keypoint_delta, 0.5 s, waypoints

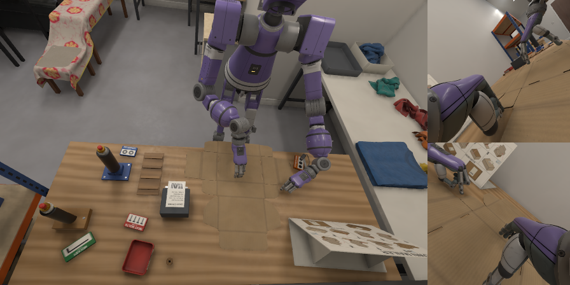R 232 893 437, 0 100 0, 16 0 -99, 96, tips 15 -12 123, 21 105 124, 4 106 126, -12 107 122. L 463 921 330, -45 84 -30, 70 54 46, 0, tips 21 -44 81, 17 -47 124, 6 -43 74, -10 -41 66. Base. Camera 937, 10 84 53, 99 -12 0

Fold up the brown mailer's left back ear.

R501547506499499503504501504t500500500i500500500m500500500r500500500 L499510500501500500501501500t500500500i499499501m500500500r500500500 B500500500
